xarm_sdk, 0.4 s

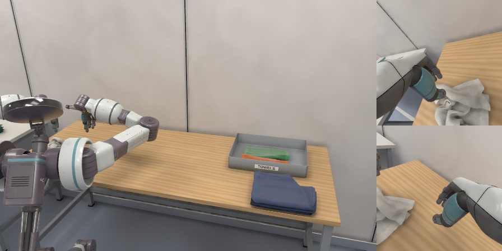R 792 -35 940, 4 10 -99, 99 -13 3, 36, tips 21 30 153, 30 86 154, 6 86 154. L 808 191 942, 6 -7 -100, -95 -31 -4, 37, tips 22 -29 154, 30 -86 155, 6 -87 155. Base. Camera -1206 -684 1799, 92 0 -40, -1 -100 -2
right.set_servo_cartesian([792.3, -34.5, 940.5, 178.4, -5.8, 82.4])
right.set_gripper_position(259)
right.move_thumb(21.5, 29.6, 153.4)
right.move_index(29.7, 86.2, 154.3)
right.move_middle(6.0, 86.4, 154.1)
left.set_servo_cartesian([808.4, 190.8, 941.8, -177.9, -4.6, -72.4])
left.set_gripper_position(266)
left.move_thumb(21.7, -28.9, 153.6)
left.move_index(30.1, -86.2, 155.2)
left.move_middle(6.2, -86.9, 154.8)
base.move(0.0, 0.0, 0.0)

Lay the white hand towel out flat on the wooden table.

right.set_servo_cartesian([791.7, -35.6, 941.0, 178.4, -5.9, 82.4])
right.set_gripper_position(260)
right.move_thumb(21.5, 29.4, 152.6)
right.move_index(29.6, 86.2, 154.3)
right.move_middle(6.0, 86.3, 154.0)
left.set_servo_cartesian([807.7, 189.8, 942.8, -177.8, -4.5, -72.4])
left.set_gripper_position(264)
left.move_thumb(21.5, -29.2, 153.5)
left.move_index(30.2, -86.8, 155.2)
left.move_middle(6.2, -87.4, 154.8)
base.move(13.6, 30.6, 0.5)
